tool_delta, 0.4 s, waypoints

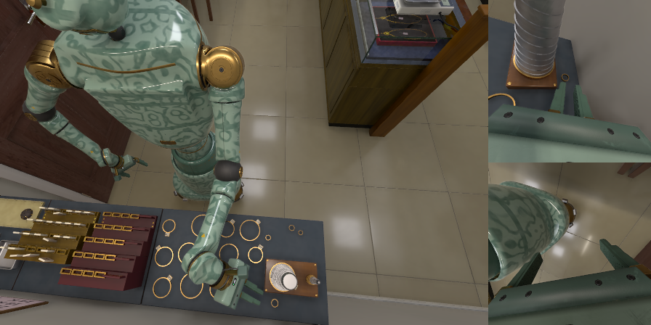R -634 1105 448, 24 97 8, -87 25 -43, 110. L 8 738 -100, 69 58 -42, -36 -23 -91, 16. Base. Camera 1650, -3 92 40, 100 4 0

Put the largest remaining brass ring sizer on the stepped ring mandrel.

R500500500 L495516545499498499500 B500500500
